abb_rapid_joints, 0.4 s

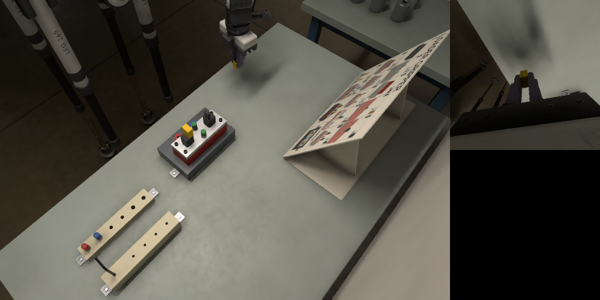R joints -96 98 91 134 85 85 63, 544 170 92, 0 1 -100, 98 -18 0, 14. Torso joints 671. Base. Camera 1019 -389 823, -35 36 -87, 74 67 -2
MoveAbsJ [-95.9,97.5,90.9,133.5,85.2,84.5,62.8], vmax, fine, tool0;
g_MoveTo 14.0;
Set_torso [671.4];
Set_base [0.0,0.0,0.0];

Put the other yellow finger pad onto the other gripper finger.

MoveAbsJ [-81.2,99.5,84.3,132.5,79.0,88.0,79.5], vmax, fine, tool0;
g_MoveTo 0.0;
